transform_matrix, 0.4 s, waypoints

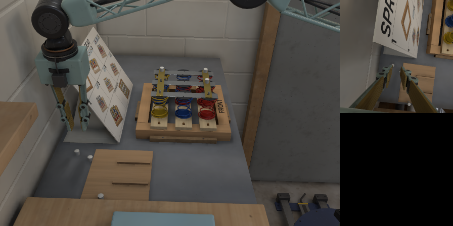R 1074 -238 982, -5 -9 -99, -95 30 2, 30. Base. Camera 1049 648 1575, -24 -80 -55, -96 28 2
matrix: -0.296 -0.954 -0.050 1.074 -0.950 0.299 -0.090 -0.238 0.101 0.021 -0.995 0.982; gripper: 0.030
base: 0.000 0.000 0.000

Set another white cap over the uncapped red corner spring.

matrix: -0.300 -0.953 -0.031 1.087 -0.949 0.302 -0.093 -0.246 0.098 0.001 -0.995 0.920
